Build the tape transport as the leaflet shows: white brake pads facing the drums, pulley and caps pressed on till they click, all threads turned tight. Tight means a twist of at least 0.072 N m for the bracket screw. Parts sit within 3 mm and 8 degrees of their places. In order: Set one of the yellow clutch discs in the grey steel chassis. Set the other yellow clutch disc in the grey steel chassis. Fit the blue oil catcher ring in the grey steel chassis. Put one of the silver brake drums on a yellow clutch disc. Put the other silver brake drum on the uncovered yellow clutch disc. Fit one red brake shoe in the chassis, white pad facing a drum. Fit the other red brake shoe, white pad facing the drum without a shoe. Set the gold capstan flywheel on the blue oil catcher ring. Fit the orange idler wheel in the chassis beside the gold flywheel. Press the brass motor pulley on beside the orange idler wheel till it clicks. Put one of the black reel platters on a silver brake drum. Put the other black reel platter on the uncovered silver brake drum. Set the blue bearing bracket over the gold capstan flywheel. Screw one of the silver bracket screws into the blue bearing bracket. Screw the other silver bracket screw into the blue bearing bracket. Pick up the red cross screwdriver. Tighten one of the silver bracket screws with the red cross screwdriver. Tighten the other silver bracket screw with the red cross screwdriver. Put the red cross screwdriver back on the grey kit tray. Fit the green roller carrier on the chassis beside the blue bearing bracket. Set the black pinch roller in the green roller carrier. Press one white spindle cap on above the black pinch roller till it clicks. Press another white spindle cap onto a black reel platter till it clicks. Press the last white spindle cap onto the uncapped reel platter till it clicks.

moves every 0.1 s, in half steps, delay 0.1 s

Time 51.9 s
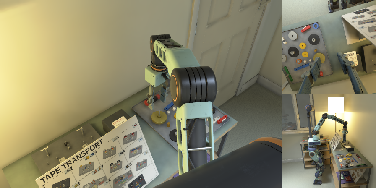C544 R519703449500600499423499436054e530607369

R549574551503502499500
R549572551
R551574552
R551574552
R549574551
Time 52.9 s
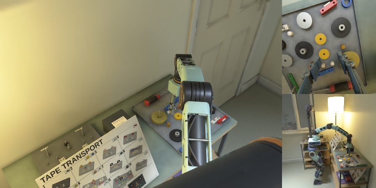C544 R545744476500600499423499436054e541646395

R508532510
R502514505
hold
R500500500
hold
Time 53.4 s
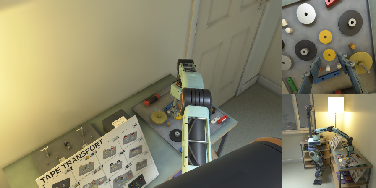C544 R547750479500600500423500436054e541649396

hold
R498508499
R499518497500502500500
R499526497
R498526499
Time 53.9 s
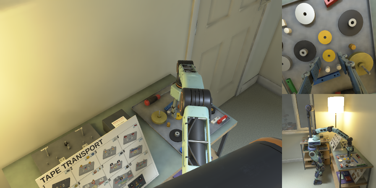C544 R547752478500600500422500437054e541651397

R498522499
R500514500
R502506501
hold
R500500500
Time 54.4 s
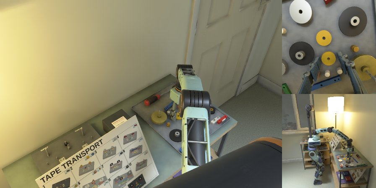C544 R547756478500600500422500437054e541653397

R500500500500500500485
hold
hold
hold
hold
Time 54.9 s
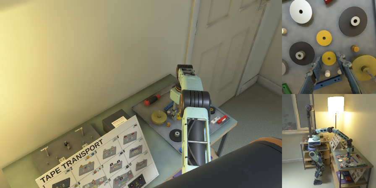C544 R547756478500600500422500437043e541653397

hold
R500500500500500500495
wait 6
R500486500
R496470498
R481450493
R460438486
R440430481
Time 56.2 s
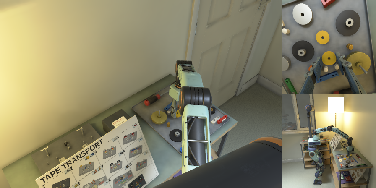C544 R542746477500600500422500437043e539644395

R427436477
R415450474499500502500
R406464470
R404478469
R401486470
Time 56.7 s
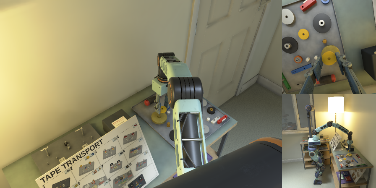C544 R519734469500600500422500437043e528630388

R400490468
R400490468
R400492468
R398494468
R400496468
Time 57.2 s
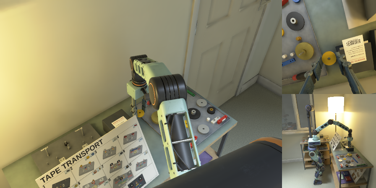C544 R492732460500600500422500437043e515625383

R404498465
R404498460
R403498458
R404498456
R406496455
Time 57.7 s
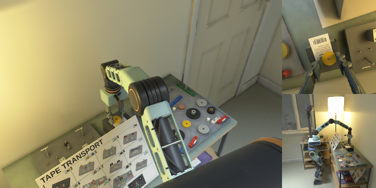C544 R465731449500600500422500437043e502624377

R406496455499500502500
R405496454
R406498455
R406498455
R406498455
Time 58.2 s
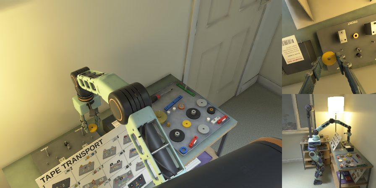C544 R440730436500600500422500437043e489626372

R405498454
R407498453
R407498453
R406498455
R406498455
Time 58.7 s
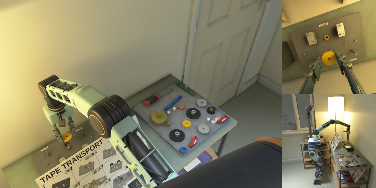C544 R414729423500600500422500437043e476634366

R415502459
R428504465
R449510477
R467512485
R485508493
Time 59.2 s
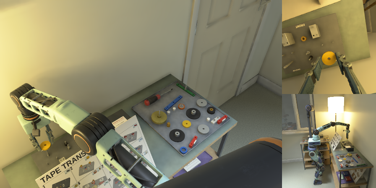C544 R397731414500600500422500437043e466646362

hold
hold
R502506505
R504514506
R504520506
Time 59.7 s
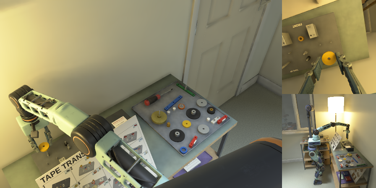C544 R397733415500600500422500437043e466647363

R501518503
R500516500
R501512498
R500506500
hold
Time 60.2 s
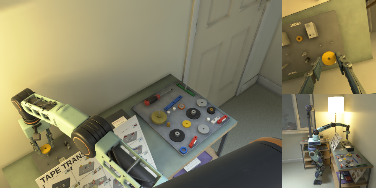C544 R397737415500600500422500437043e466649363

hold
R500500500
R500502500
R500514500
R500530500
R500542500
R500546500
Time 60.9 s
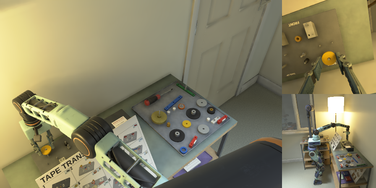C544 R397741415500600500422500437043e465651364

R500540500
R500528500500500500510
R500514500500500500509
hold
hold
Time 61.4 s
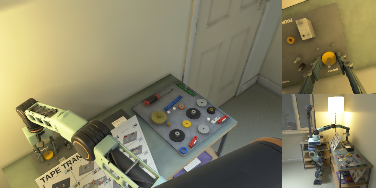C544 R397749415500600500422500437052e465655364

hold
hold
R500480500
R502458501500500500503
R513434506
R527426513
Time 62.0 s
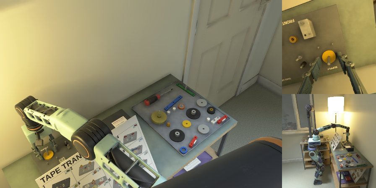C544 R397743415500600500422500437055e466650364

R557444529
R585474541
R599492548
R598496545
R597500547e557462524
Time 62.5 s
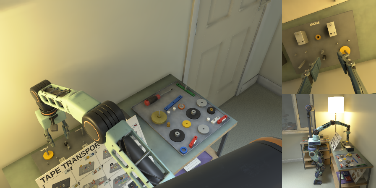C544 R417733425499600500422499437055e479633368

R598500550
R599500548
R599498548
R597498547
R597500547
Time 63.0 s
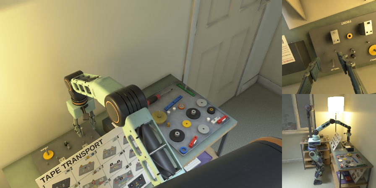C544 R444732438499600500422499437055e493626374

R599500548
R599500548
R598500545501500498500
R601500544
R603500539
